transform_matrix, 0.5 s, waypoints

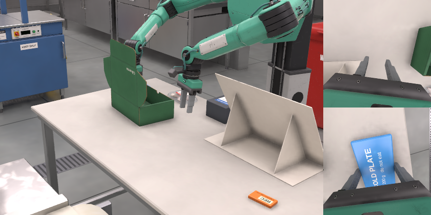R 547 -359 15, 0 0 -100, 12 -99 0, 89. L 529 229 125, 12 0 -99, 7 -100 0, 45. Base. Camera 1197 1634 759, -35 -86 -38, -93 37 1
right matrix: 0.992 0.124 -0.002 0.547 0.124 -0.992 -0.002 -0.359 -0.002 0.002 -1.000 0.015; gripper: 0.089
left matrix: 0.990 0.065 0.125 0.529 0.065 -0.998 0.003 0.229 0.125 0.005 -0.992 0.125; gripper: 0.045
base: 0.000 0.000 0.000

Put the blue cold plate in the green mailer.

right matrix: 0.997 0.077 0.004 0.548 0.077 -0.997 -0.004 -0.353 0.003 0.005 -1.000 0.058; gripper: 0.079
left matrix: 0.990 0.065 0.125 0.528 0.066 -0.998 0.002 0.229 0.125 0.007 -0.992 0.125
